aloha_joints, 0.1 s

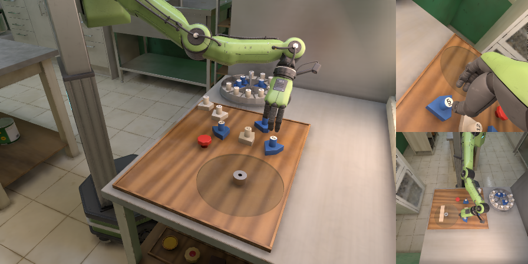R joints 37 49 43 -106 106, 371 -669 110, -4 0 -100, -82 -57 3, 28, tips 15 25 124, 24 68 125, 6 68 125, -10 40 66. Torso joints 725. Base. Camera -177 -1199 568, 38 74 -56, 88 -47 -1
[0.654, 0.853, 0.744, -1.844, 1.843, 0.29, 0.015, 0.025, 0.124, 0.024, 0.068, 0.125, 0.006, 0.068, 0.125, -0.010, 0.040, 0.066, 0.725, 0.000, 0.000, 0.000]

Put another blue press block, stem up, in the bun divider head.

[0.652, 0.831, 0.681, -1.769, 1.868, 0.35, 0.015, 0.022, 0.124, 0.024, 0.071, 0.125, 0.006, 0.071, 0.125, -0.010, 0.040, 0.066, 0.725, 0.000, 0.000, 0.000]
